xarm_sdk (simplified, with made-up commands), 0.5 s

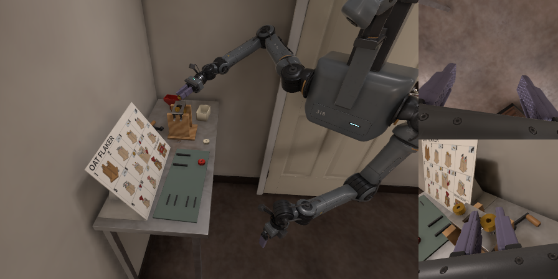R 327 -704 1060, 93 -11 -34, -12 -99 0, 24. L 461 -9 655, 2 -4 -100, -95 30 -3, 94. Base. Camera 1025 130 1623, -58 -52 -63, -67 74 0
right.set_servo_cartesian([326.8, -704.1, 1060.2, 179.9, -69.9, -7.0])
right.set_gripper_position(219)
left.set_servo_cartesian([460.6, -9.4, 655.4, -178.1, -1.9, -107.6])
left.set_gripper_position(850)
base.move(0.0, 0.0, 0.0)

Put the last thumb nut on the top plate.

right.set_servo_cartesian([326.6, -704.3, 1052.7, 180.2, -69.7, -7.2])
right.set_gripper_position(105)
left.set_servo_cartesian([460.5, -9.5, 655.4, -178.1, -1.9, -107.6])
